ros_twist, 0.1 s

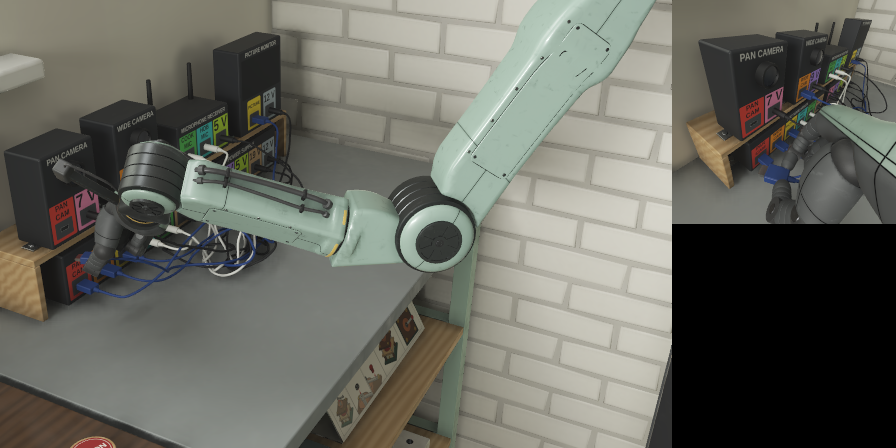R 687 246 118, 46 18 -87, 36 -93 -1, 6, tips 23 38 129, 24 72 132, 8 54 75, -14 52 67. Base. Camera -47 1004 707, 39 -80 -46, -90 -45 2

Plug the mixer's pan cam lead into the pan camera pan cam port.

twist: {linear: {x: 0.060, y: -0.069, z: 0.013}, angular: {x: -0.03, y: 0.03, z: -0.84}}
gripper: {position: 0.000}
thumb: {thumb_x: 0.000, thumb_y: 0.000, thumb_z: 0.000}
index: {index_x: 0.000, index_y: 0.000, index_z: 0.000}
middle: {middle_x: 0.000, middle_y: 0.000, middle_z: 0.000}
ring: {ring_x: 0.000, ring_y: 0.000, ring_z: 0.000}
cmd_vel: {linear: {x: 0.000, y: 0.000}, angular: {z: 0.00}}
